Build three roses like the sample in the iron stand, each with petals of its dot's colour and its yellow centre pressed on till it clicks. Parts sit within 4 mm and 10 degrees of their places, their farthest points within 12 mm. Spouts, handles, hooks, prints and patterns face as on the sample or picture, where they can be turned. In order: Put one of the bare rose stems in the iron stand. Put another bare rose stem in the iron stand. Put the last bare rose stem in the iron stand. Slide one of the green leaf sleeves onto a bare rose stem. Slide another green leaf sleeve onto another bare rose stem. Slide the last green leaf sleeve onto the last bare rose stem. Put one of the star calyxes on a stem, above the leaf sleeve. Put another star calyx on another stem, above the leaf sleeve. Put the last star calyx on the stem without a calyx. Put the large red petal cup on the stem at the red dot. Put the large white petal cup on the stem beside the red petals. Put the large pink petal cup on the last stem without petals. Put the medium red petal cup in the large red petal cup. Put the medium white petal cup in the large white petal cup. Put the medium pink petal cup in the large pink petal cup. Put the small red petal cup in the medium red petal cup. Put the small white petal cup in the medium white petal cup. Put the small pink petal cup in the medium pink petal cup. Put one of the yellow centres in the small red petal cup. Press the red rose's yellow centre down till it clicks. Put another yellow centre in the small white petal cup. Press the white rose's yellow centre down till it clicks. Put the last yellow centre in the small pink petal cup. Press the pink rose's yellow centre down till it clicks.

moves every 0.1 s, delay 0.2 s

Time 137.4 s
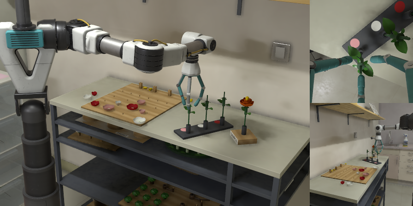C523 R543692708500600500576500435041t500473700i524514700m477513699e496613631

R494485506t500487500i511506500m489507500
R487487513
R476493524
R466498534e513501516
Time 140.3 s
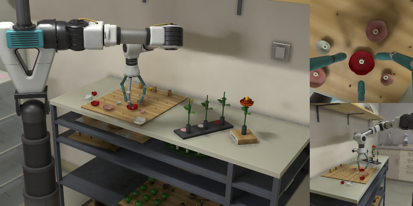C523 R475718777500600500576500435069t500458700i535520700m464520699e518614705

R500499497
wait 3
R499503498
R499508498
R499512498
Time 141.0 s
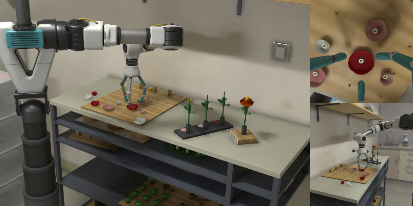C523 R475718776500600500576500435069t500458700i535520700m464520699e518614705

R499512499
R499510499
R499508499
hold
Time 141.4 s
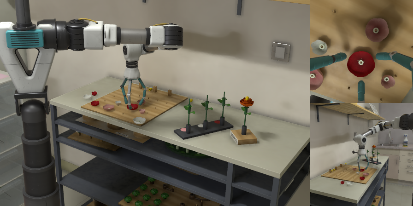C523 R475722776500600500576500435069t500458700i535520700m464520699e518614707

R499502499
hold
hold
hold
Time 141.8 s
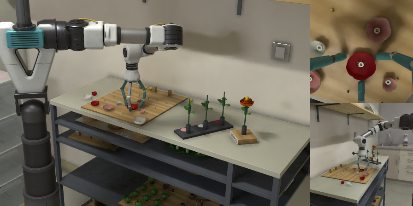C523 R475724776500600500576500435069t500458700i535520700m464520699e518614707

Rt500503500i497499500m502499500
Rt500505500i495498500m504498500
Rt500505500i495497500m504498500
Rt500505500i495497500m504498500
Rt500505500m504498500
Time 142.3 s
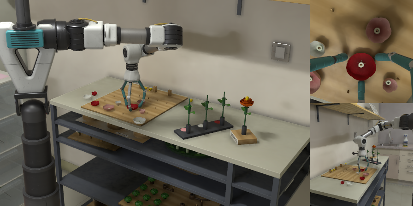C523 R475724776500600500576500435061t500463700i531518700m467519699e518614707

Rt500501500i499499500m501500500
Rt500502499i497498499m502499499
Rt500501500i499499500m502499500
Rt500502500i498499500
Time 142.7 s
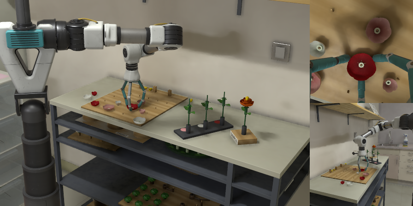C523 R475724776500600500576500435054t500467699i528516700m470517699e518614707

hold
Rt500502500m501499500
hold
Ri498499500
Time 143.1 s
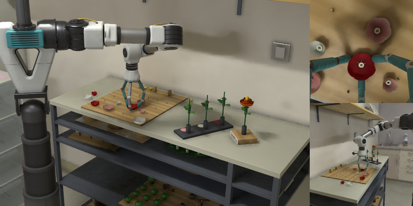C523 R475724776500600500576500435050t500468700i527515700m472516699e518614707

Rm501499500
Rt500501500
R499495499t500502500
R499489499
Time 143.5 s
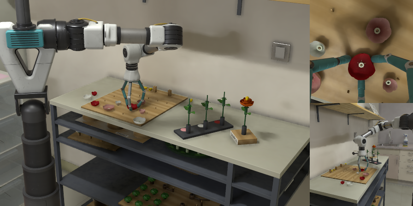C523 R475724776500600500576500435048t500469700i525515700m473516699e518614707

R503483497i499499500m501500500
R510480493500501500500t500499500i501501500
R522478486
R536476480500502500500e502504453
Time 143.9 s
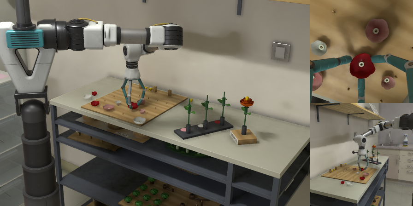C523 R476720775500600500575500434046t500470700i525514700m473516699e518614704

R548474474500503500500e500506443
R555473471500503500500e498506438
R558473469500503500500e495504441
R559474469500503500500e493502447
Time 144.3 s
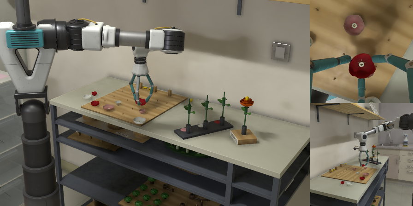C523 R493711767500600500573500432048t500470700i526515700m474516699e519615687

R559473469e491502453
R559473469499503499500e491502459
R559473469499503499500
R559474469499503499500
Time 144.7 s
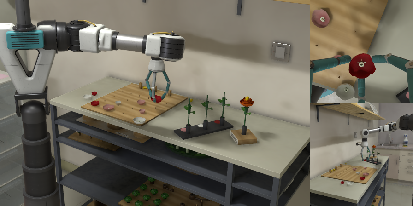C523 R511703759500600501571501430048t500470700i526515700m474516699e516616670

R559473470500503500500
R559473470500503499500e494496482
R558473469500503499500e495497486
R558473470500503499500e497499492
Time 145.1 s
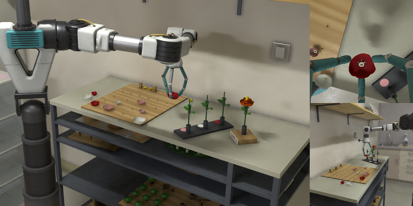C523 R531695748500600500569501427048t500470700i526515700m474516699e513614660

R559473470500503499500e498495494
R559473470500503500500e500494499
R558474470499503499500e503493505
R556474471499503499500e505494509
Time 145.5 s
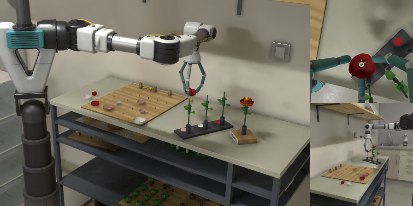C523 R551686738500600501566501425048t500470700i526515700m474516699e512613657

R551476474499503499500
R544479478
R534484482500502499500
R524488487
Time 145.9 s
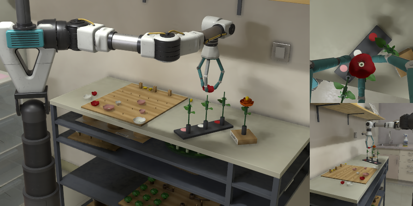C523 R569678729499600500564500423048t500470700i526515700m474516699e513610659

R515491492
hold
hold
hold
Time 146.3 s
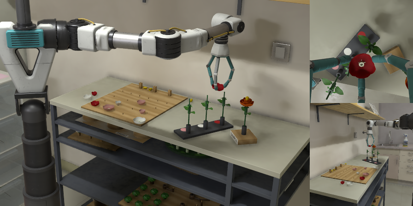C523 R576675726500600500563500422048t500470700i526515700m474516699e513609660

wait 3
R498499502
hold
hold
R507501505
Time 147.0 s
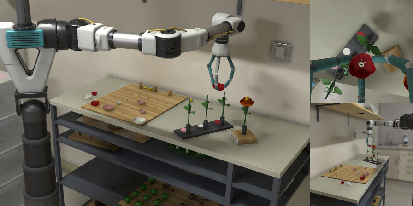C523 R577675726500600500563500422048t500470700i526515700m474516699e513608660

R515504509
R521507513
R520508513
R514507509
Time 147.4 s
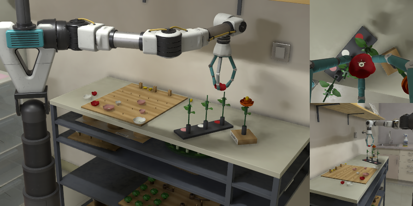C523 R581677728500600500563500422048t500470700i526515700m474516699e515608665

R506505504
R501504501
R498504501e503508509
R498505501
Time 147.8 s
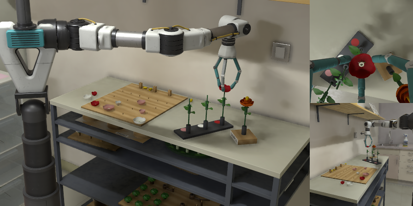C523 R585679730500600500563500422048t500470700i526515700m474516699e516609670

R498507501
R498510500
R497513500
R497515499
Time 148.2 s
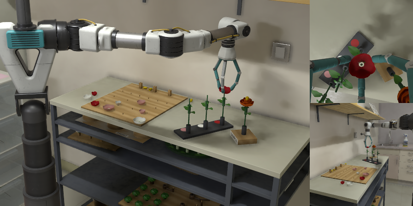C523 R585682731500600500563500422048t500470700i526515700m474516699e516611670

R497515500
R498510500
hold
hold
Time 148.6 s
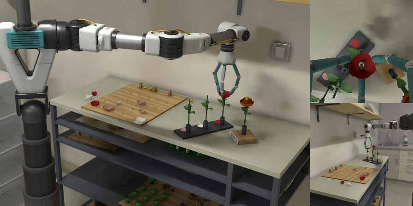C523 R584687731500600500563500422048t500470700i526515700m474516699e516612670

hold
hold
hold
hold
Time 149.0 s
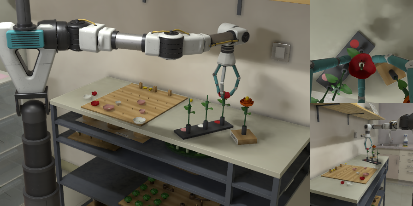C523 R584687731500600500563500422048t500469700i526515700m474516699e516612670

hold
Rt500498500i502501500m499500500
Rt500494500i505503500m495502500
Rt500491500i508504500m492504500
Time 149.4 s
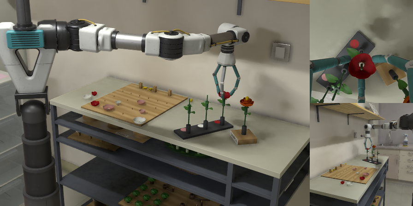C523 R584687730500600500563500422049t500469700i526515700m473516699e516612670

Rt500493500i507504500m493504500
hold
hold
hold
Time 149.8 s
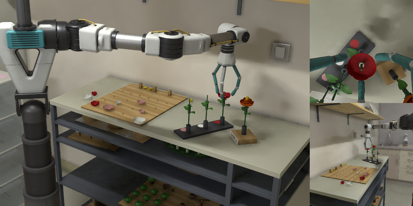C523 R584687730500600500563500422067t500460700i535520700m465520699e516612670

hold
hold
hold
hold
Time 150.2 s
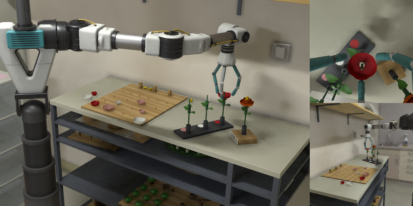C523 R584687730500600500563500422067t500460700i535520700m465520699e516612670

R498492500t500499500m499501500
R497485500i501501500
R493475500t500499500
R485470501i501500500
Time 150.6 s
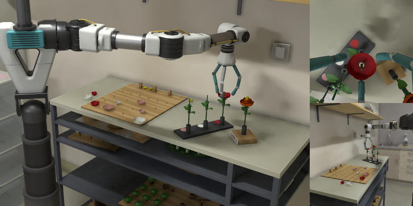C523 R584686730500600500563500422068t500459700i535520700m465520699e516612669

R470475501
R455486502
R441499503e491508472
R432508503e490514471
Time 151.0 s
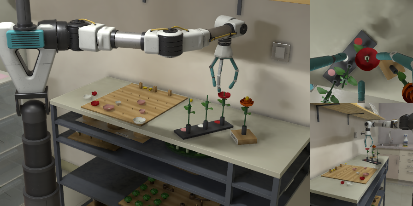C523 R577678731501600500563499422069t500459700i536520700m464521699e515608664

R428514504
R427518503
R428520504
R429522504
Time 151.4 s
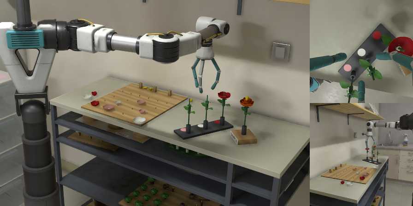C523 R554682732502600500563499422069t500459700i536520700m464521699e510612652

R430525504
R431527503
R432530503
R433532503
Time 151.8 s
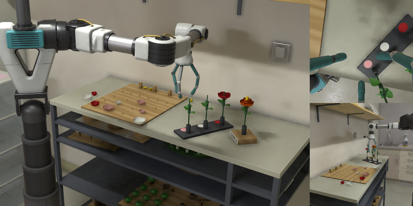C523 R531690733501600500563499422069t500459700i536520700m464521699e507612646

R434535504
R436537504
R438538503
R441537503500500501500
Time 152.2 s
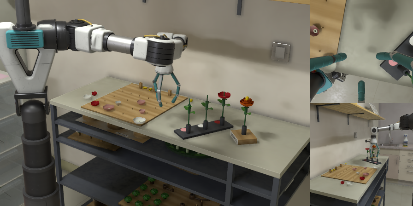C523 R510702734501600500563499422069t500459700i536520700m464521699e507612646

R447533502e502534508
R455527502e501536508
R466520502e500531506
R476513501
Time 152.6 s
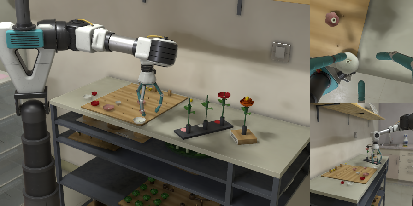C523 R492714734501600500563500422069t500459700i536520700m464521699e508619649

R486507501
hold
hold
hold
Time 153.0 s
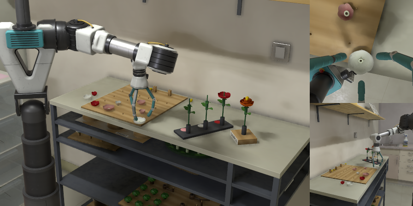C523 R486718734500600500563500422069t500459700i536520700m464521699e509621652

hold
R499504501
R499509501
R499512501
R499512501
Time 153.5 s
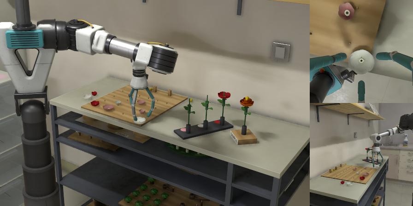C523 R485718734500600500563500422069t500459700i536520700m464521699e509622652

R499511500e500506502
R499509500e500505501
hold
hold
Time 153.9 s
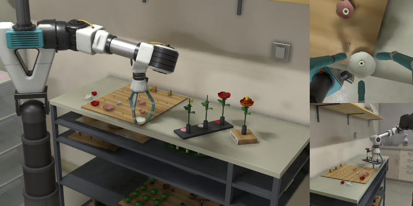C523 R486723735500600500563500422069t500459700i536520700m464521699e510623653

hold
hold
Rt500505500i495498500m504498500
hold
Rt500505500i495498500m504497500
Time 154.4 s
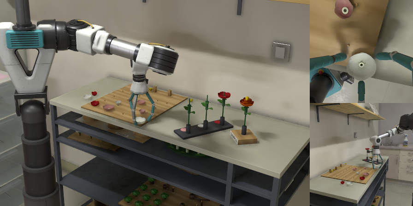C523 R486724735500600500563500422067t500460700i535520700m465520699e510623653

Rt500505500i496497500m504497500
Ri496497500m504498500
Rm502499500
Rt500502500m502499500
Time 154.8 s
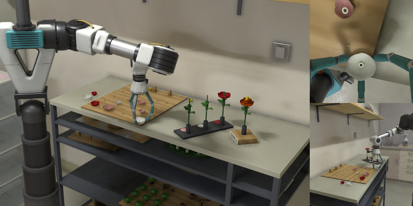C523 R486724735500600500563500422054t500467700i529517700m471517699e510623653

Ri498499500m502499500
hold
Rt500502500m502499500
hold
